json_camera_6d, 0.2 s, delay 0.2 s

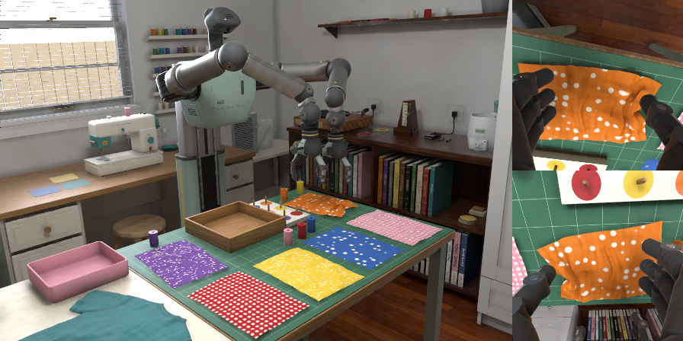R 198 23 1698, 3 96 27, -70 -17 70, 92, tips 0 -56 145, 23 54 147, 0 54 147, -23 54 147. L 311 27 1826, 3 96 26, 76 15 -64, 92, tips 0 56 145, 23 -53 147, 0 -54 147, -23 -54 147. Base. Camera 624, -4 -96 -27
{"right": {"position": [0.198, 0.023, 1.698], "rotation": [-0.716, 0.206, -0.667, -0.698, -0.171, 0.696], "gripper": 0.092, "thumb": [0.000, -0.056, 0.145], "index": [0.023, 0.054, 0.147], "middle": [0.000, 0.054, 0.147], "ring": [-0.023, 0.054, 0.147]}, "left": {"position": [0.311, 0.027, 1.826], "rotation": [0.652, -0.219, 0.726, 0.758, 0.145, -0.636], "gripper": 0.092, "thumb": [0.000, 0.056, 0.145], "index": [0.023, -0.053, 0.147], "middle": [0.000, -0.054, 0.147], "ring": [-0.023, -0.054, 0.147]}, "base": [0.000, 0.000, 0.000]}

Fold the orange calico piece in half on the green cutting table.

{"right": {"position": [0.198, 0.046, 1.704], "rotation": [-0.672, 0.219, -0.708, -0.740, -0.156, 0.654], "gripper": 0.092, "thumb": [0.000, -0.056, 0.145], "index": [0.023, 0.054, 0.147], "middle": [0.000, 0.054, 0.147], "ring": [-0.023, 0.054, 0.147]}, "left": {"position": [0.308, 0.035, 1.823], "rotation": [0.652, -0.219, 0.726, 0.758, 0.145, -0.636], "gripper": 0.092, "thumb": [0.000, 0.056, 0.144], "index": [0.023, -0.053, 0.147], "middle": [0.000, -0.054, 0.146], "ring": [-0.023, -0.055, 0.146]}, "base": [0.000, 0.000, 0.000]}
